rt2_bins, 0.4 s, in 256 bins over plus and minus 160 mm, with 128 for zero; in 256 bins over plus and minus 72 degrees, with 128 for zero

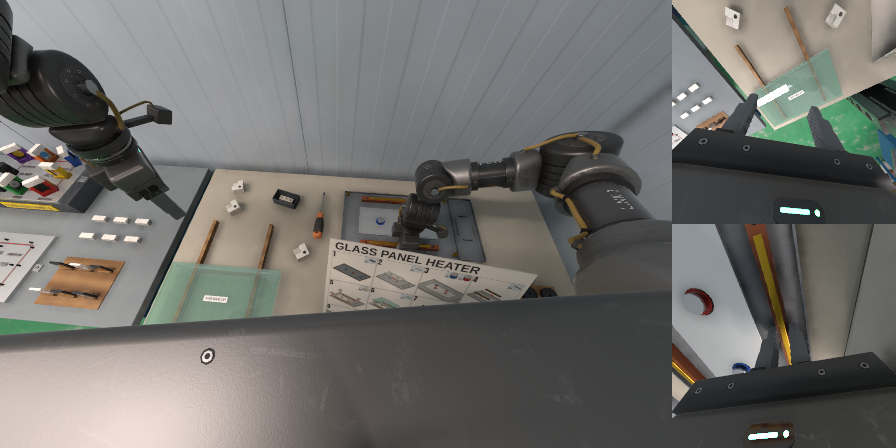R 411 -235 875, 0 0 -100, -99 15 0, 15. L 392 302 1198, 0 0 -100, -79 -62 0, 70. Base. Camera 116 -5 1551, 49 -3 -87, -6 -100 0

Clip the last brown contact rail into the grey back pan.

0 128 128 118 128 128 128 255 128 128 128 128 128 128 93 128 128 128
